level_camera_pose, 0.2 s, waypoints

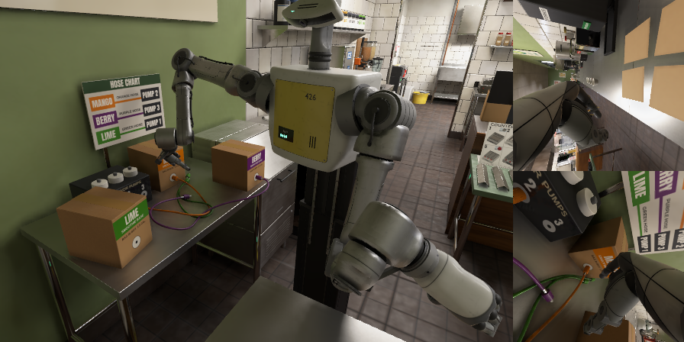R -337 542 1253, 43 81 40, -73 5 69, 62, tips 10 -2 134, 16 104 136, 7 47 80, -11 44 71. L 373 434 379, 60 71 37, -53 1 85, 14, tips 15 -30 134, 17 -72 135, 7 -47 80, -11 -43 71. Base. Camera 709, 1 41 91, 100 -2 0
R416635563543581540427505569062t500500500i500500500m500500500r500500500 L593609345560571537447501585014t500500500i500500500m500500500r500500500 B500500500

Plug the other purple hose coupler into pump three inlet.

R417649562540586532425510566050t501509500i500490500m500499500 L593609345560571537447501585013
